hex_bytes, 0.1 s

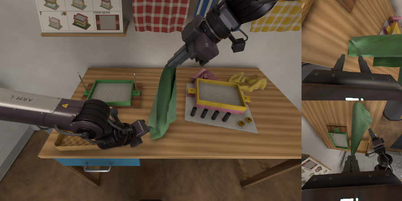R 65 212 347, -57 79 21, 1 26 -97, 2. L -32 493 277, 36 80 49, 82 -52 25, 41. Base. Head 0 47. Camera 598, 0 73 68, 100 0 0

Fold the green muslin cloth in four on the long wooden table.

800800800800800800FFF7D081582C82A8518C3A06800800800800800
